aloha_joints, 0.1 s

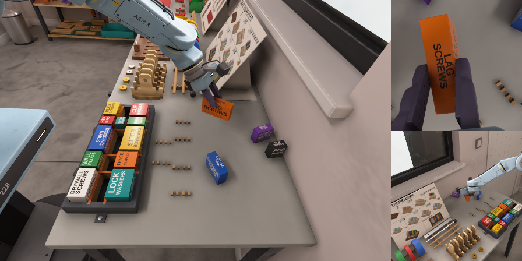R joints -7 49 25 85 -89 54 -92, 712 164 144, 55 -28 -79, -47 -88 -1, 26. Torso joints 517. Base. Camera 631 -298 510, 5 69 -73, 100 -2 6
[-0.123, 0.850, 0.430, 1.488, -1.556, 0.951, -1.611, 0.36, 0.517, 0.000, 0.000, 0.000]

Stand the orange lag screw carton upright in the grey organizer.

[-0.175, 0.770, 0.392, 1.650, -1.541, 1.078, -1.387, 0.17, 0.518, 0.000, 0.000, 0.000]
